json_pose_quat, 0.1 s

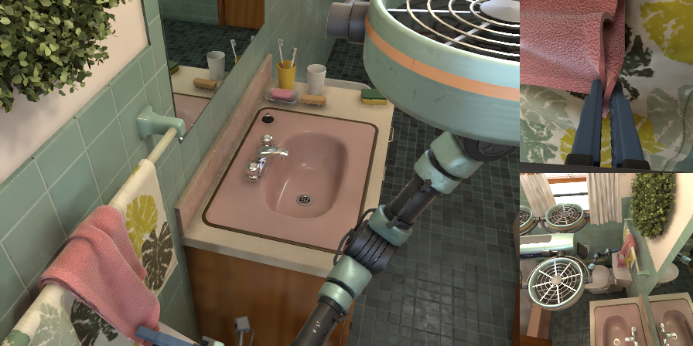R 540 340 1037, 98 0 19, 19 0 -98, 7. Camera 218 701 1781, 22 -72 -65, -96 -29 -1
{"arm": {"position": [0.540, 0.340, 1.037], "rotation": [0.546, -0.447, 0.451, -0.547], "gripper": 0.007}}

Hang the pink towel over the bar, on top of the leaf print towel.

{"arm": {"gripper": 0.047}}
